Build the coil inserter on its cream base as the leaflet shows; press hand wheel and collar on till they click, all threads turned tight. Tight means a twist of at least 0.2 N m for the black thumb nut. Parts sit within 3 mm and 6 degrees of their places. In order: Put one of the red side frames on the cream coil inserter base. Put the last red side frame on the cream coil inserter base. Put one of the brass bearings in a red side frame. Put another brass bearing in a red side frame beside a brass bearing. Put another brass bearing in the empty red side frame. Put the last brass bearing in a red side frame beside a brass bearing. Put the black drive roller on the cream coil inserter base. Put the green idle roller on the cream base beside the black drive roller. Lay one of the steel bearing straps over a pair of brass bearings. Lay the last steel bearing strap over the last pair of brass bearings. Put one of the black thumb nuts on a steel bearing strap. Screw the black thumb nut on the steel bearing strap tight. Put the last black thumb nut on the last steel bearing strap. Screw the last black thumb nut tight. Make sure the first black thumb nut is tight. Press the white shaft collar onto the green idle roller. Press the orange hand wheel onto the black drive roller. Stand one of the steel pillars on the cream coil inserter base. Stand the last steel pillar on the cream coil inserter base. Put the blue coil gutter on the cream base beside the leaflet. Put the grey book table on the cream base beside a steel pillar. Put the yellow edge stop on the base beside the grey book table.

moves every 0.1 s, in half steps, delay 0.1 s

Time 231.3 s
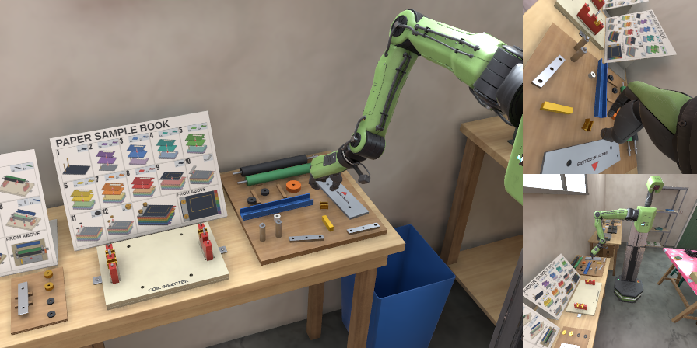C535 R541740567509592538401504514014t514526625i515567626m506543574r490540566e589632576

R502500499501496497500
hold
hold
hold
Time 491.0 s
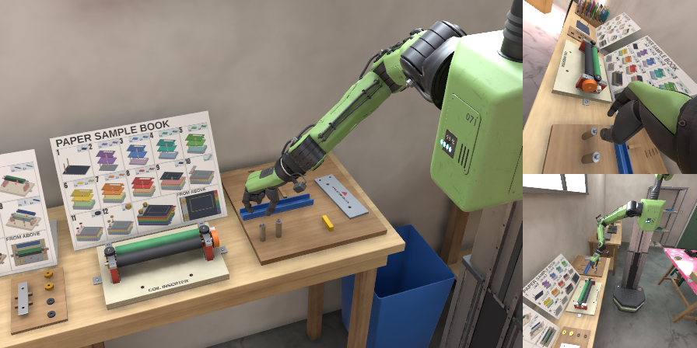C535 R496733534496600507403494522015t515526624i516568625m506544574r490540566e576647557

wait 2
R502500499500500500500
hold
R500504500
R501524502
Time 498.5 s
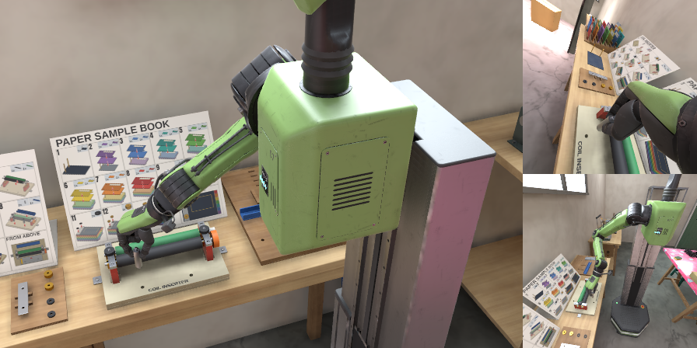C535 R426731492494600502401494515002t515535624i516559625m507544563r490542556e510657526

R499552494499498498500
R501536497
R502524499500498500500
hold
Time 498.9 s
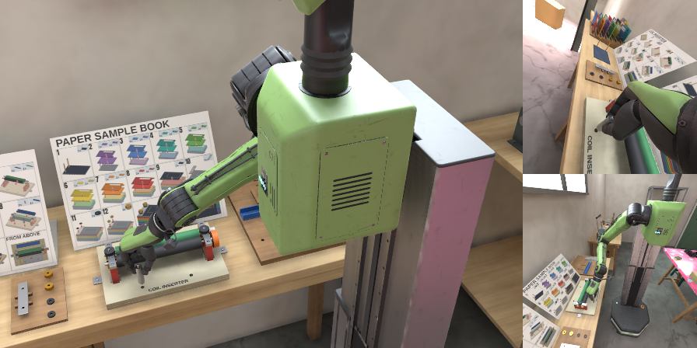C535 R426742491496600502401496514002t515535624i516559625m507544563r490542556e513667518

R500504500
hold
hold
hold
R497498499498502501500
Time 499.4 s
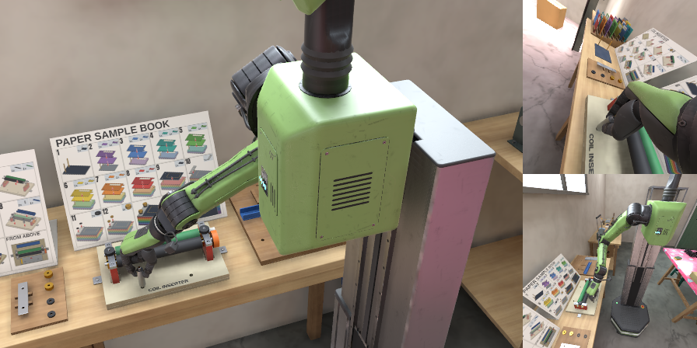C535 R426744491496600502401496513002t515535624i516559625m507544563r490542556e514668517

R497502499
R500506500
R500508500500498500500
R500508500
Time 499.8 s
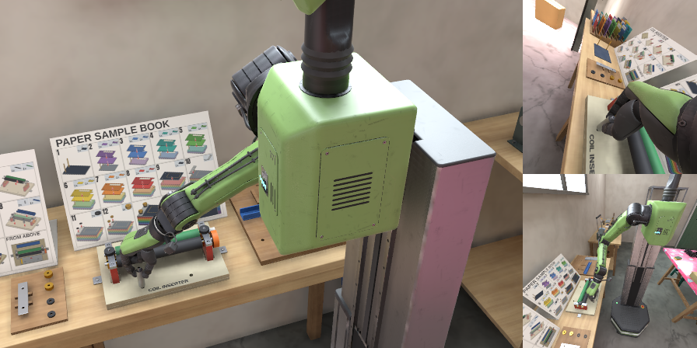C535 R426745491496600501401496514002t515535624i516559625m507544563r490542556e513668516

R500508500
R500506500
hold
hold
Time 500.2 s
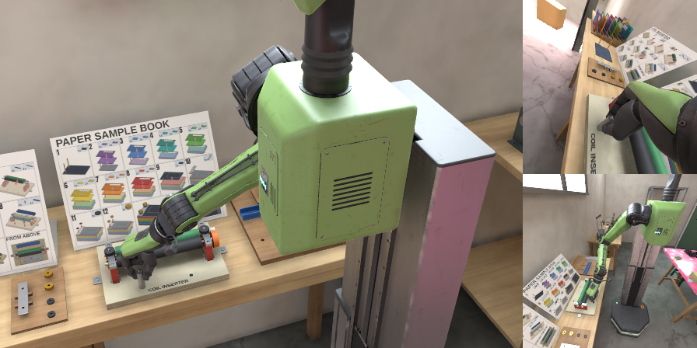C535 R425747491495600501401495513002t515535624i516559625m507544563r490542556e514669515

R502500499
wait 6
Rt502515495i503484494
Rt500501500i500499500
Rt500499500i500501500
Rt500498500i499502500
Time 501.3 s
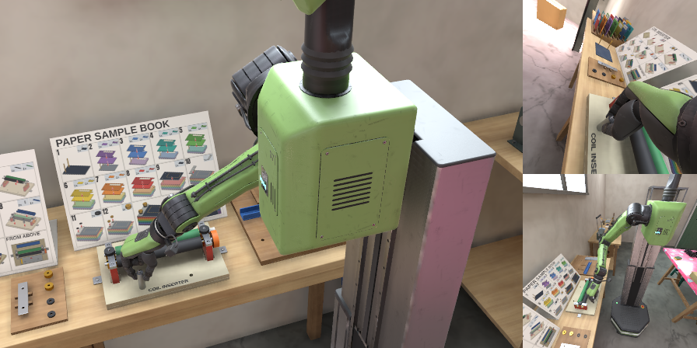C535 R426747491496600501401495513003t515534624i516560626m507544563r490542556e514669515

Rt500497499i499503499
Rt500495500i500505500m500500502r500499502
Ri500504500m500498504r500499505
Rm500499507r500498506
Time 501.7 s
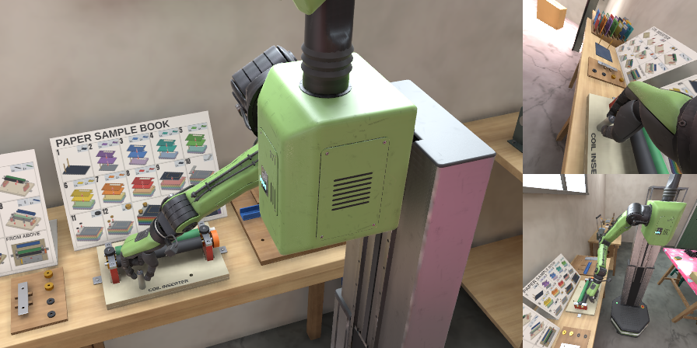C535 R426747491496600501401496513009t515530624i515564625m507544564r490542556e514669515

R500488500m500500504r500499506
R501468502m500500503r500499505
R500442509501502502500m500500502
R501420520501506502500m500500502r500500502
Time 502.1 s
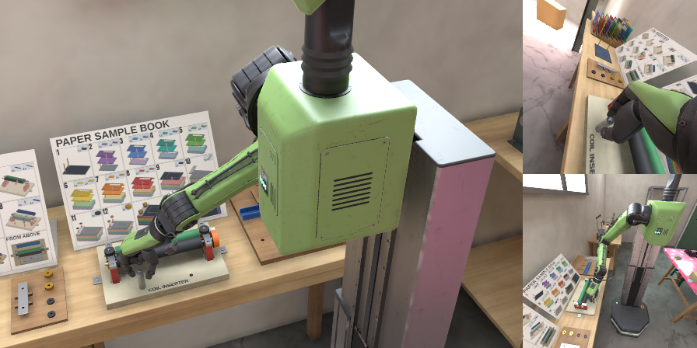C535 R426744491495600501401495513012t515527624i515566626m507543569r490540564e513667517

R499430540500512500500m500500502
R497466563499518498500m500500502
R496498575499520498500m500500502
R494508571499518498500
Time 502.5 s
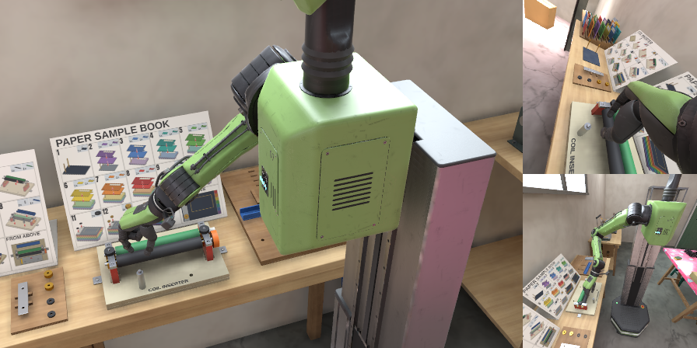C535 R425731499495600501402495520012t515527624i515566626m507542572r490540566e507651531

R496506551500514500500m500501501
R498502523
R500500504500502500500m499501501
hold
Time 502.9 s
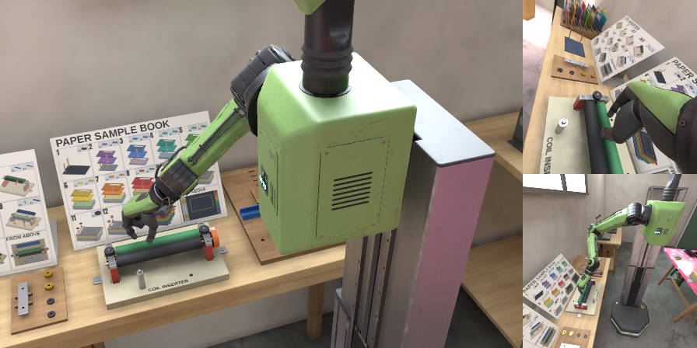C535 R425733510496600501405496530012t515527624i515566626m507543573r490540566e503645535

hold
B497500500
B490500500
B480500500
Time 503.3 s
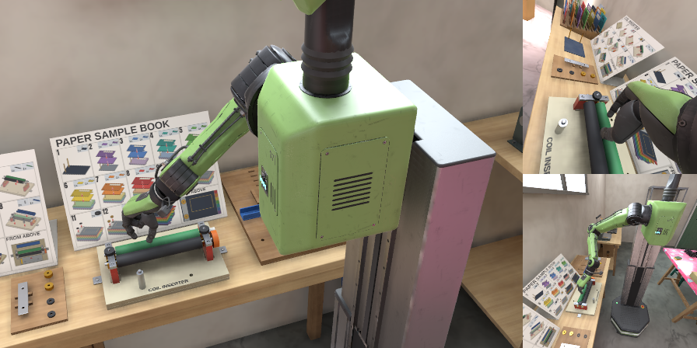C535 R425733510496600501405496530012t515527624i515566626m506543574r490540566e503644535

B468500500
B458500500
B449500500
B442500500
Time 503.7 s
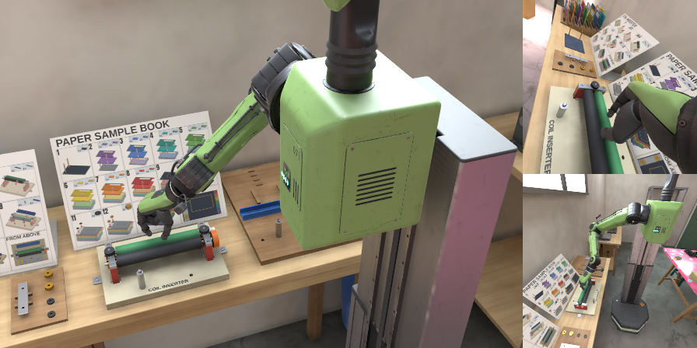C535 R436733513496600501405496530012t515527624i515566626m506543574r490540566e515644538

B435500500
B432500500
B430500500
B429500501
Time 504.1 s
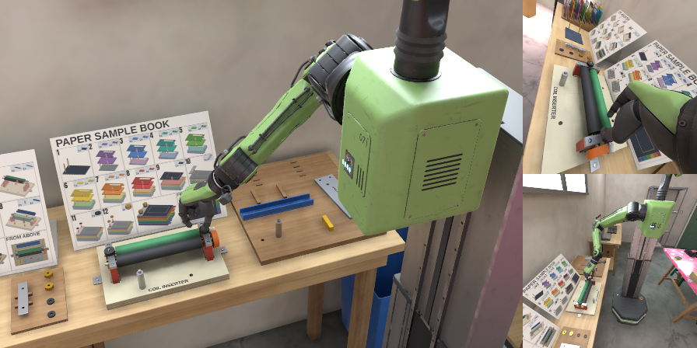C535 R461733521496600501405496530012t515527624i515566626m506543574r490540566e539645546

B430500501
B434500500
B440500500
B446500500
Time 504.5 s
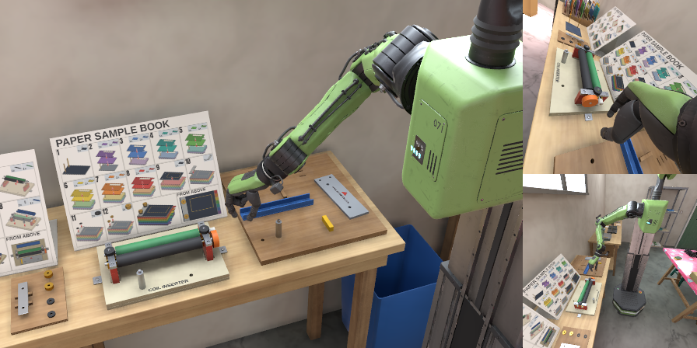C535 R488733530496600501405496530012t515527624i515566626m506543574r490540566e566645555

B455500500
B464500500
B474500500
B485500500
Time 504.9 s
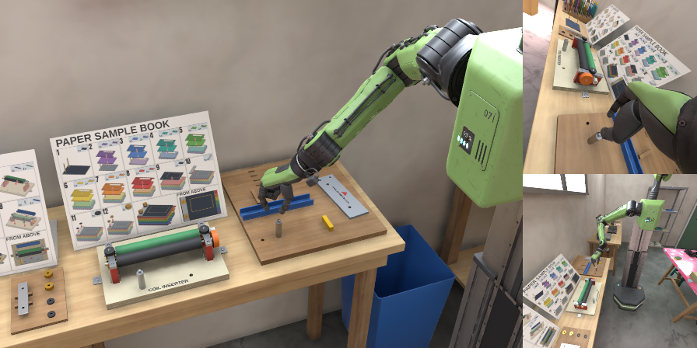C535 R507732536495600501405495530012t515527624i515566626m506543574r490540566e585645561

hold
hold
hold
hold
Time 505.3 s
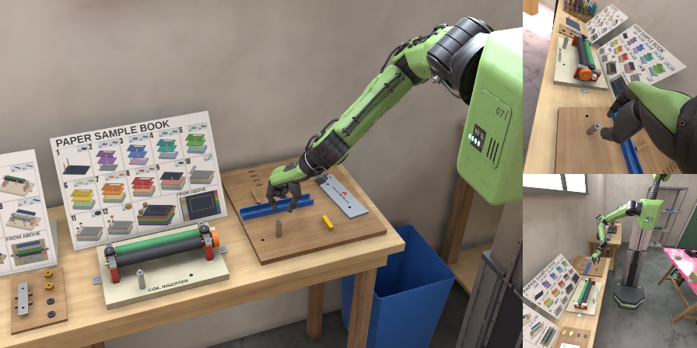C535 R510733537496600501405496530012t515527624i515566626m506543574r490540566e589645562

hold
R498522501501504502500t500498500i500502500
R489548501501506502500
R490562498500506500500
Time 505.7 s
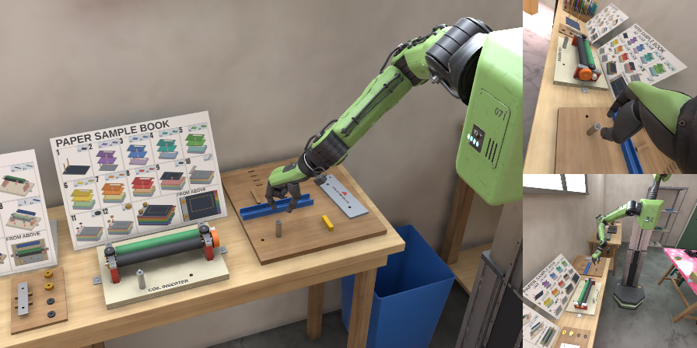C535 R510734538495600501405495531013t515527624i515567626m506544574r490540566e590647561

R494556496
R498544496499500498500
R500530500
R498516501
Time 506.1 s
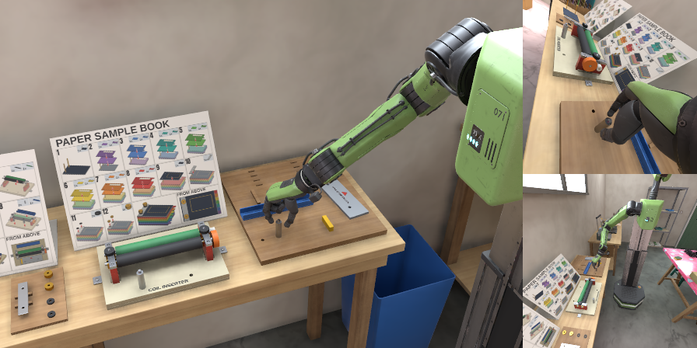C535 R509746537496600501406496533015t515525624i516568626m506544574r490540566e594661552

hold
hold
hold
hold
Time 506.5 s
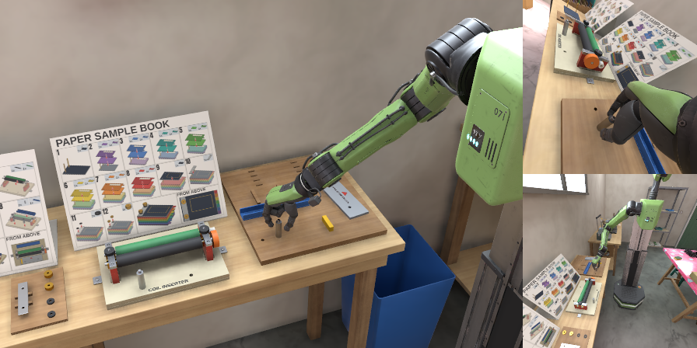C535 R509748537496600501406496533015t515525624i516568626m506544574r490540566e594663550

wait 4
Rt500505500i500495500
hold
Ri500494500
Rt500504500i500494500
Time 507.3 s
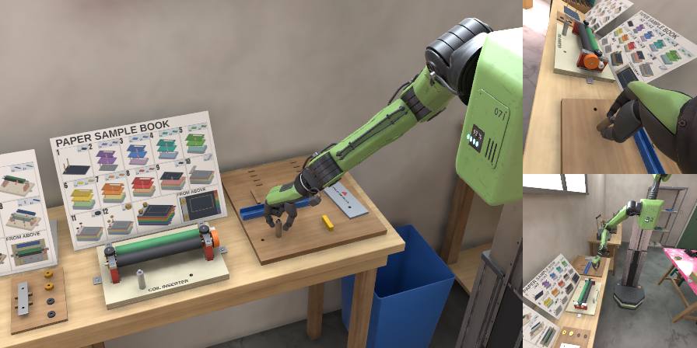C535 R509748537496600501406496533009t515529624i516564626m506544574r490540566e594663550

Ri500494500
Rt500503500i500494500
Rt500504499i501494498
Rt501516495i503483493m500500498r500500498
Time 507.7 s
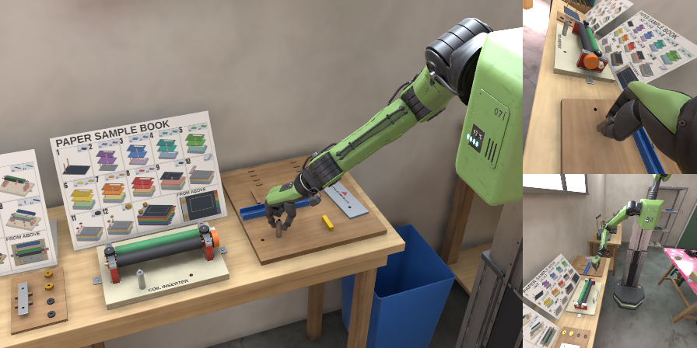C535 R508748537496600501406496533005t515531624i515559626m506544574r490540566e594663550

R500500500t503527489i505474487m501500497r500500497
Rt504530487i506472486r500500497
R499496498t504531487i505472486m500500497r500500497
R499490498500502500500m500500497r500500497
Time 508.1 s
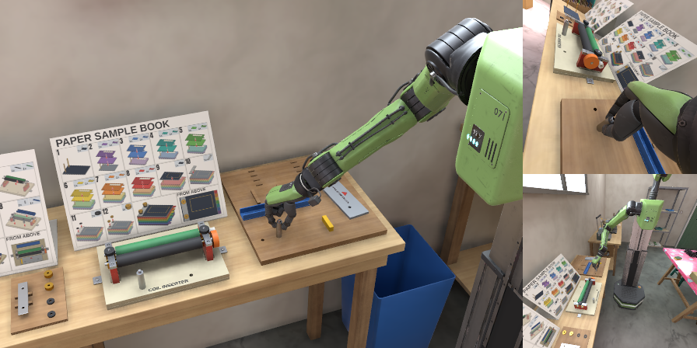C535 R508748537496600501406496533002t514533624i516557625m507544571r490540563e594663550

R499472498m500500497r500500497
R499452498501502502500t505530487m500500497r500500497
R491426491502502504500
R474400479503502507500t508530487m500500497r500501498
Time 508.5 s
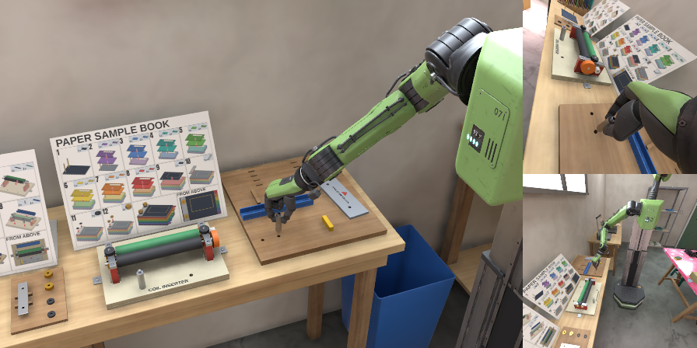C535 R508741537495600502406495534002t512533624i517557625m506544568r490540559e593658553

R451400459505504511500
R428422442510510511500m500500497r500501498
R408450429509514505500
R396470421505512497500
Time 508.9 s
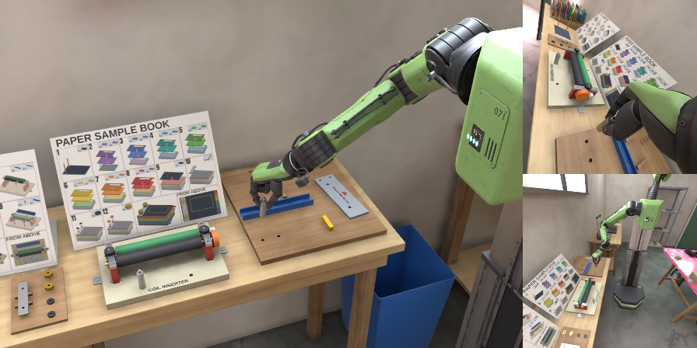C535 R496723528489599507409487539002t514533624i517557625m507544564r490541557e586655556

R388486419500506491500m500501499r500502499
R382494417496498491500
R385502418492490493500
R395506424491486495500
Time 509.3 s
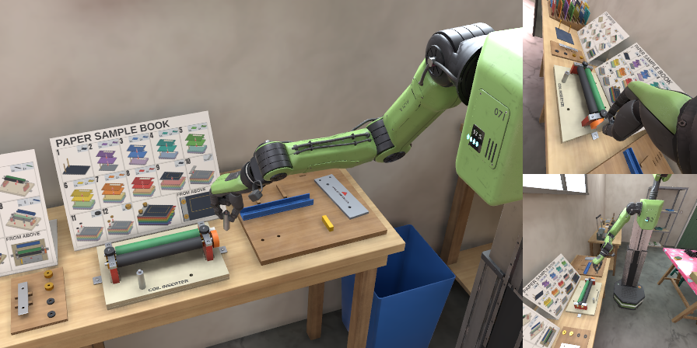C535 R476720514494600507409492542003t514533624i517557625m507545563r490543556e570678530

R411510434492486497500
R429512450493488499500
R454510469t508530486
R479506488
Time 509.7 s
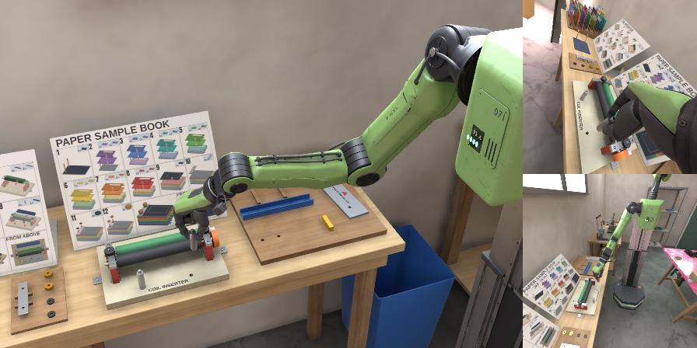C535 R456723498498600501406497533003t514533624i517557625m507545563r490543555e553680511

hold
R501498502
hold
hold
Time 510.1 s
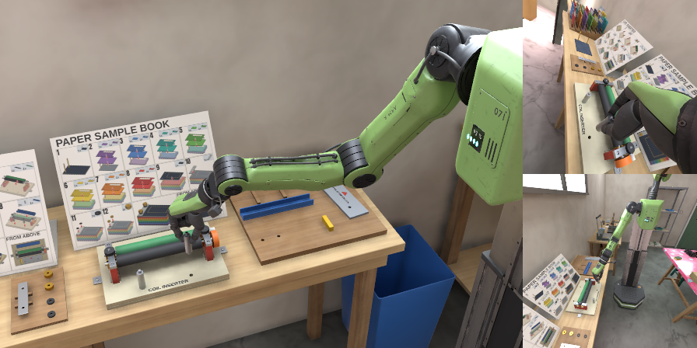C535 R455723498497600500405497533002t516534624i517558626m507545563r490543555e551680509

R498522505503494501500
R497544512505490502500
R498564514504488503500
R497566512504490503500
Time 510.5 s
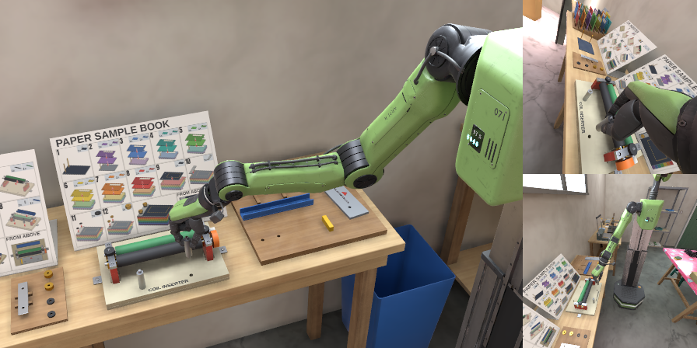C535 R454729499496600502404496528002t517534624i517558626m507545563r490543555e551680509

R500564509501492502500
R500550504
R501536502500496500500
R500524500
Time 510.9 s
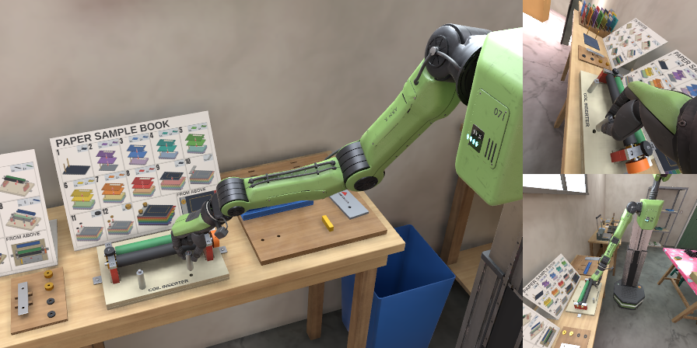C535 R454742501495600502403495523002t517534624i517558626m507545563r490543555e552681507

R500512500
hold
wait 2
R502500499
R502504499
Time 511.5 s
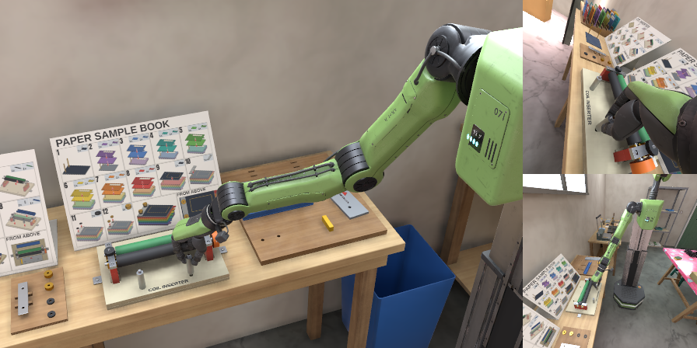C535 R454744501495600503403495522002t517534624i517558626m507545563r490543555e551681506

R500508500500498500500
R500508500
R500508500
R500508500
